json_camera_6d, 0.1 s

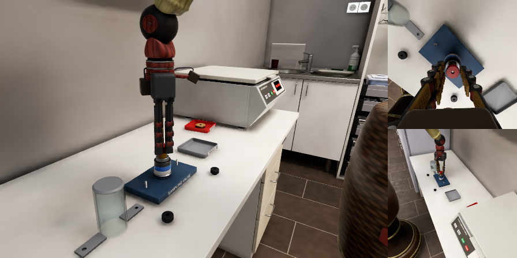R -82 35 623, -2 94 34, -32 -33 89, 33. Base. Camera 1112, 2 -94 -34
{"arm": {"position": [-0.082, 0.035, 0.623], "rotation": [-0.948, 0.087, -0.306, -0.317, -0.333, 0.888], "gripper": 0.033}, "base": [0.000, 0.000, 0.000]}

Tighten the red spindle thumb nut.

{"arm": {"position": [-0.081, 0.035, 0.623], "rotation": [-0.653, 0.243, -0.717, -0.757, -0.239, 0.608], "gripper": 0.033}, "base": [0.000, 0.000, 0.000]}
